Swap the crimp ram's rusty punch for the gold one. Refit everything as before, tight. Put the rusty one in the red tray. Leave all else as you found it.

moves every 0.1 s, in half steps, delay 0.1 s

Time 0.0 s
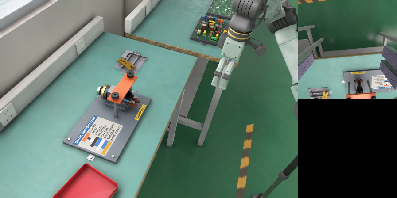C546 R569633410500600500453500412120e626609468

hold
R500494500
R500480500e500482500
R500464500e500464500
R500450500e500450500
R500446500e500450498
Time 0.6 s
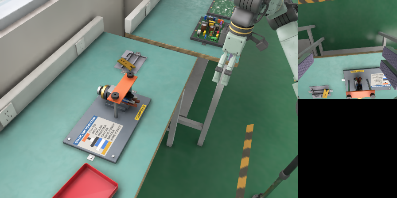C546 R569627410500600500453500412120e626606468

R500448500e500452498
R500456500e500456500
R500472500e500464504
hold
hold
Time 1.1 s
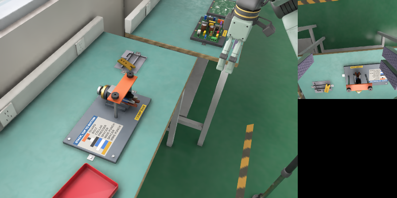C546 R569617410500600500453500412120e626593468

hold
hold
hold
B501501500
B506505500
B514513500
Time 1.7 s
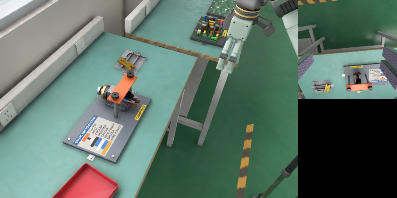C546 R569617410500600500453500412120e626594468

B524522500
B532529500
B539535501
B543538501
B545540500
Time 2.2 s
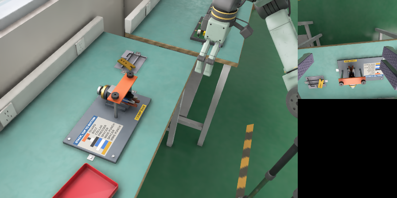C546 R546617404500600500453500411120e604594462

B544540500
B542538500
B538535501
B531528500
B523521500
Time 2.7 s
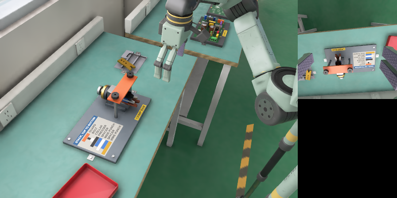C546 R519617397501600500454500411120e577594455

B514512500
hold
hold
hold
hold
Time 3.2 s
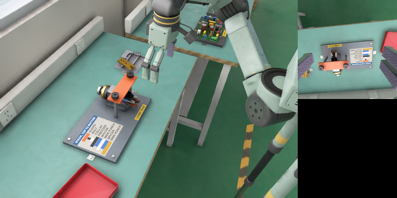C546 R515617396500600500454500411120e573593454

hold
hold
hold
R496504502500514500460
R490510505500534500460
R485516510500562500460e502502502
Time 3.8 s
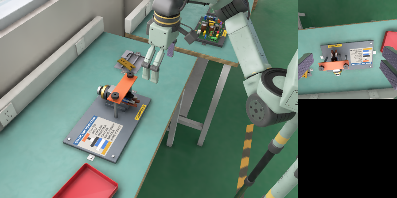C546 R515617396500600500451500413119e573593454

R479522514500588500460e495512507
R474528517500602500460e495512507
R472528519500608500460e496508504
R472530517500614500460e493514507
R472530519500618502461e489520509
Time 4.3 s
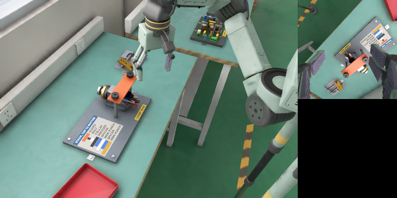C546 R509624400501600500402501480076e572595455

R472530519500614502500e491516507
R472528519500614500500e493514507
R472528517498612500500e490514505
R472530517500612502500e494510505
R474530519500614500500e492516505
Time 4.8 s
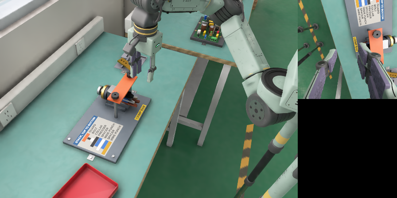C546 R501631405500600499431501572042e569599457

R474528519500614500500e496506500
R472530519500614500500e490512503
R472528517500612502500e490510503
R472530517500610502500e486518504
R474530519500612500500e492510501
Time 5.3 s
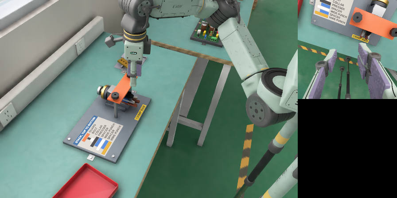C546 R494639409500600500523500597042e567602457

R472530519500614500500e488516501
R472528517500614500500e492504499
R472530517500614500500e486514502
R472528519500616500500e490508499
R472530519500616500500e486516500
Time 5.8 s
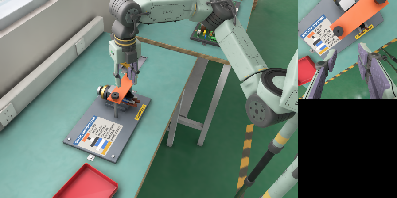C546 R487646414500600500595500533042e564605457

R472528519500614500500e488514499
R474528517500608500500e490506497
R475526515500602502500e495494494
R481520512502578502500
R489514509500552500500
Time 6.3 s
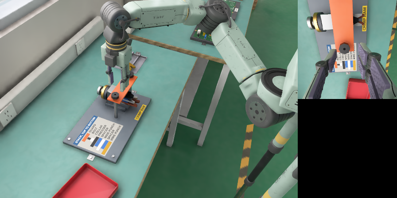C546 R480654418500600500582500442042e561605456

R494506505500524500500
R498502502500508500500
hold
hold
R500506498500500500496
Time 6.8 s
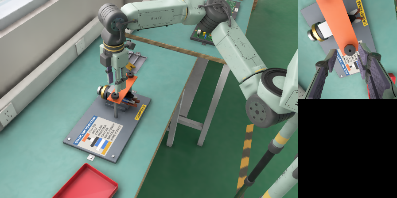C546 R479655419500600500571500430042e561605456

R499514494
R499530490
R499540488
R499544490
R499536494
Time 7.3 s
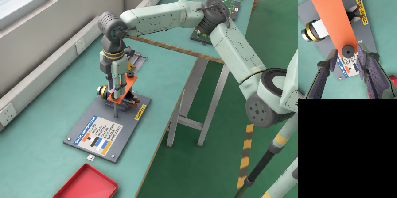C546 R479662417500600500571500430038e560608457

R500526496
R500514498500498500481
hold
hold
R500500500
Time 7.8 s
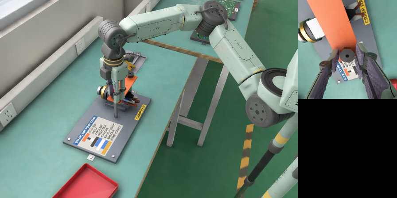C546 R479666417500600500572500430028e560609457

hold
hold
hold
hold
R500500500500492500500
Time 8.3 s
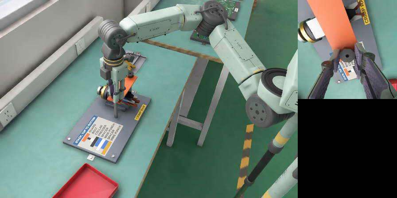C546 R479666417500600500572500430027e560609457

R500500500500452500500
R500500500500406500500
R500500500500380500500
R500500500500376500500
R500500500500372500500e491538509
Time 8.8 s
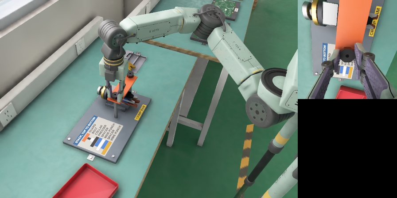C546 R479666417500600500600500499027e558614459

R500500500500374500500
R500500500500374500500
R500500500500376500500
R500500500500374500500
R500500500500374500500e498508502
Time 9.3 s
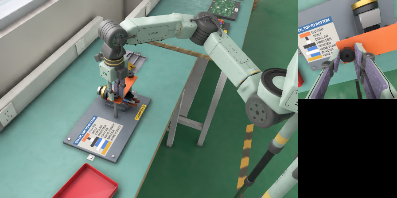C546 R479666417500600500546500589027e557622460

R498500500500372500500e502494500
R498500500500376500500
R498500498500374500500
R500500498500372500500e502498500
R500500498500376500500
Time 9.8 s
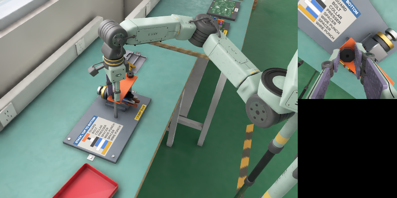C546 R479666417500600500450500587027e556623460

R500500498500374500500
R500500498500376500500e500498500
R500500498500374500500e504490500
R500500498500374500500
R500500498500372500500e496510500
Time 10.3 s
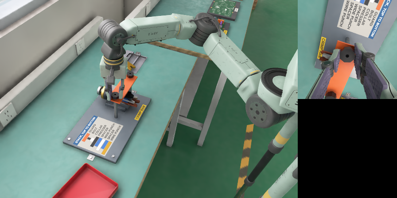C546 R479666417500600500401500483027e556622460

R500500498500374500500e502494500
R500500498500376500500
R500500498500372500500e498506500
R500500498500374500500e504492500
R500500498500374500500
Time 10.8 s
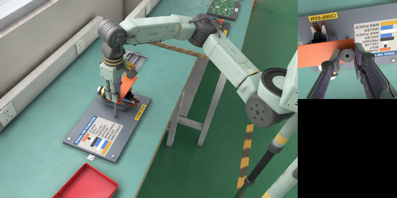C546 R479666417500600500470500404027e556622460

R500500498500380502500
R500500500500422502500
hold
R500500500500494500500
hold
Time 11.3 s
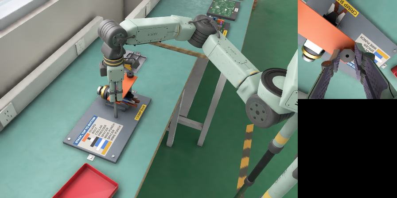C546 R479666417500600500527500404027e556624460

hold
R500500500500504500510
R500500500500516500509
R500500500500554500500
R500500500500592500500
R500500500500612500500
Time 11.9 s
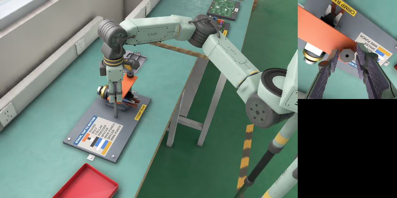C546 R479666417500600500503500400036e556622460

R500500500500618500500
R502500500500620500500e510468495
R500500500500622500500
R500498500498620500500
R500500500498618500500
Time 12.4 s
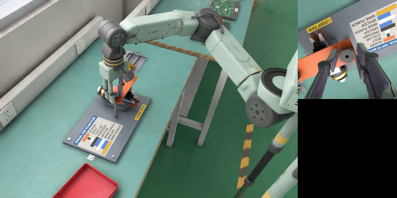C546 R479666417500600500415500447036e558615459

R500500502500620500500
R500500500500618500500e502496500
R500500500500618500500
R500500500500620500500e500504502
R500498500500618500500e500502500
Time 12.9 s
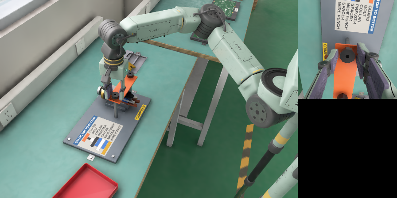C546 R479666417500600500412500548036e559612458

R500500498500618500500e500502500
R500502500500620500500e500506502
R500500500500620500500
R500500500500620500500e500502502
R500498500500620500500e500502502
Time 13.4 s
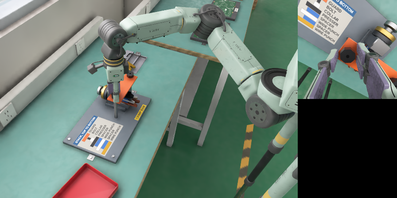C546 R479666417500600500497500600036e559612458

R500500498500618500500
R500502500500620500500e500502500
R500500500500620500500e502502502
R500500500498612500483
R500500502500582500500e504490498
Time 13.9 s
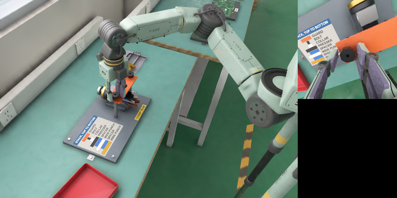C546 R479666417500600500585500552036e559611458

R500500500e496514504
R500500500500468500500e489536509
R500500500500412500500
R500500500500382500500e494520505
R500500500500374500500
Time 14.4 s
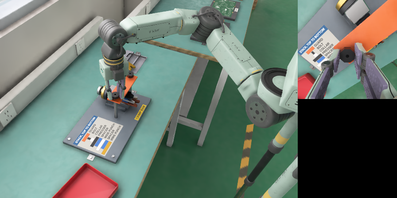C546 R479666417500600500577500564027e558617459

R500500500500376500500
R500500500500378500500
R500500500500374500500
R500500498500376500500
R500500498500376500500e498514502
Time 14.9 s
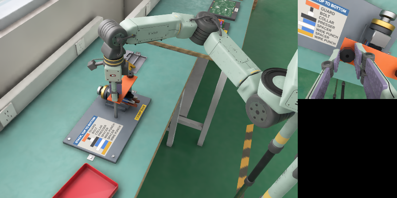C546 R479666417500600500489500599027e557621460

R500500498500376500500
R500500500500374500500e506486499
R500500500500378500500
R500500498500374500500
R500500498500376500500e500502500
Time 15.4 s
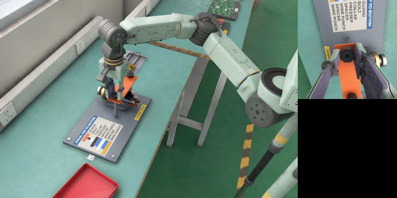C546 R479666417500600500403500526027e556623460

R500500498500376502500e504490500
R500500498500376500500
R500500498500376500500
R500500498500376500500e502496500
R500500498500374500500
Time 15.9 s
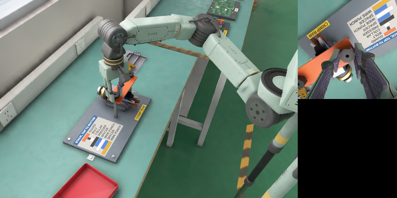C546 R479666417500600500424500434027e556623460

R500500500500376500500
R500500500500376500500
R500500498500382500500
R500500498500424500500
R500500498500470500500
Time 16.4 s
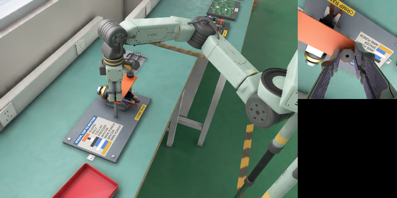C546 R479666417500600500523500403027e555625460

hold
hold
R500500500500504500510
R500500500500514500509
R500500500500552500500
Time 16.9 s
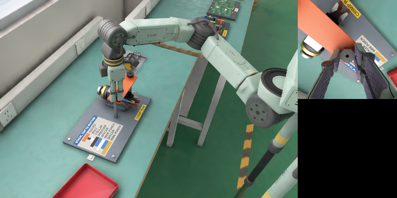C546 R479666417500600500534500406030e555626460

R500500500500592500500
R500500500500616500500
R500500500500620500500
R500500500500620502500e512470499
R500500500498620500500
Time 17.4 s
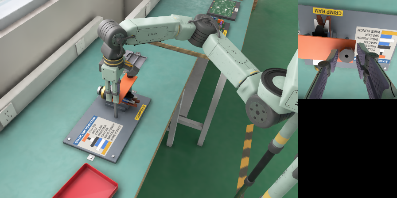C546 R479666417500600500452501412036e557621460

R500498500498620500500
R500500502498622500500
R500500502500620500500
R500500500500618500500
R500500500500616500500
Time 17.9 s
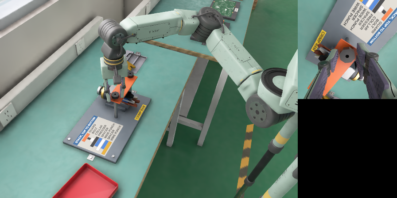C546 R479666417500600500400500499036e559614458

R500500500500618500500e504492498
R500500500500618500500
R500500498498618500500e498506502
R500498500500618500500e498506502
R500500500500620500500
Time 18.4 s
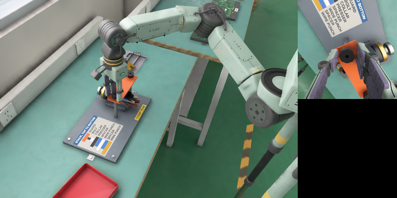C546 R479665417500600500448500585036e559613458

R500500500500620500500e500502500
R500500500500620500500
R500502500498618500500e502496500
R500500500500618500500e500504502
R500500500500620500500
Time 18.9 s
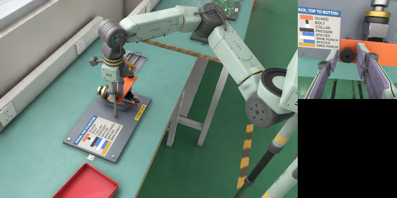C546 R479666417500600500539500592036e559611458

R500500500500614500483e500498500
R500498500500580500500
hold
R500500500500468500500
R500500500500412500500
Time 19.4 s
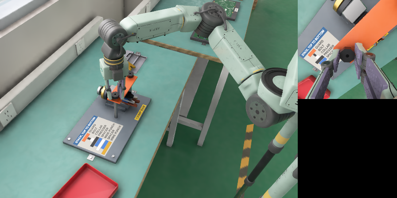C546 R479666417500600500593500538028e559611458

R500500500500382500500
R498500500500380500500
R498500500500378500500
R498500500500376502500e493534507
R498500500500376502500
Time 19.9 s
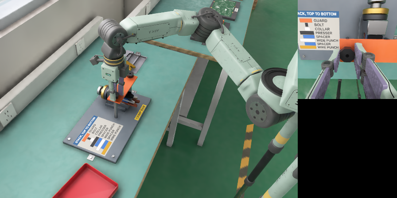C546 R479665417500600500515500599027e557619460

R498500500500376500500
R498500498500380500500e498512502
R498500498500380502500e502496500
R498500498500378502500
R500500498500378500500
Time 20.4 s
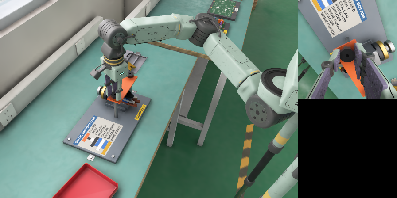C546 R479665417500600500420500561027e556622460

R500500498500376500500e502494500
R500500498500376502500
R500500498500378500500
R500500498500380500500e500500500
R500500498500378500500e504490500
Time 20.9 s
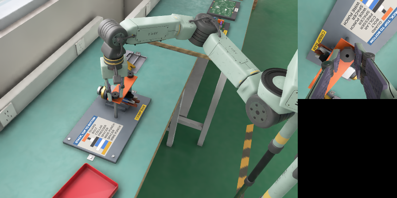C546 R479665417500600500409500458027e556622460

R500500498500378500500
R500500498500376500500
R500500498500378500500e502496500
R502500498500378500500e504488500
R502500500500386500500
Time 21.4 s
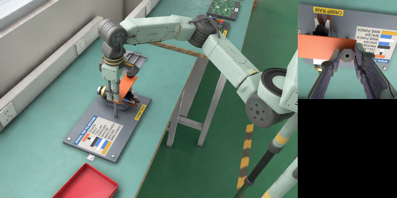C546 R479665417500600500494500400027e556622460

R500500500500428500500
R500500500500470500500
hold
hold
R500500500500504500510
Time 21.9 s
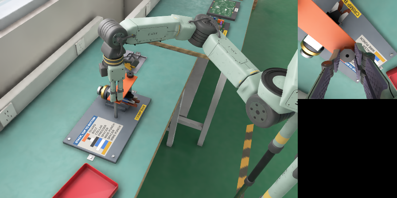C546 R479665417500600500536500407027e556623460

R500500500500514500509
R500500500500552500500
R502500500500592500500
R502500500500616500500
R500500500500618500500
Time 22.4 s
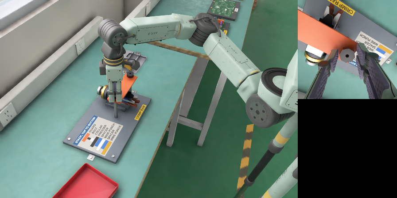C546 R479665417500600500493500400036e557620460

R500500500500620500500
R500500500498620500500
R500500500498620500500
R500500500500618500500e509466491
R500500500500618500500e505474491
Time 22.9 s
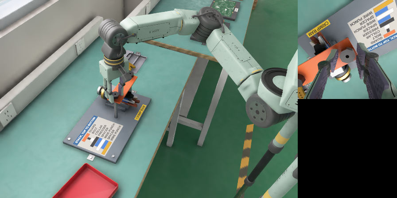C546 R479665417500600500409500458036e559613458

R500498500500618500500e502496498
R500500500498620500500
R500500500498620500500e498506502
R500500500500620500500
R500500500500620500500e498498498
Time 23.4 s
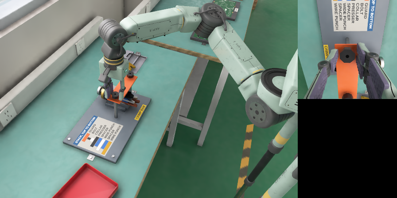C546 R479665417500600500417500556036e559612458

R500500500500622500500e498504500
R500500500498618500500
R500500500500618500500e498504500
R500500500500620500500e498502500
R500500498500620500500
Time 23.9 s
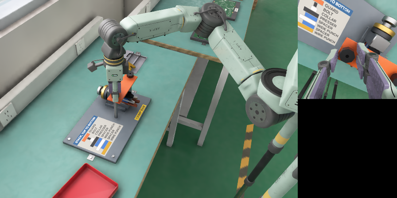C546 R479665417500600500509500600036e559612458

R500500500500618500500e498502500
R500498500500620500500
R500502500498612500483e498502500
R500500502500582500500
hold
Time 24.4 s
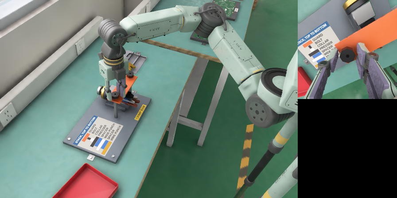C546 R479665417500600500589500545034e559611458

R500500500500470500500
R500500500500416500500
R500500500500386500500
R498500500500382500500
R498500500500378500500e491536507
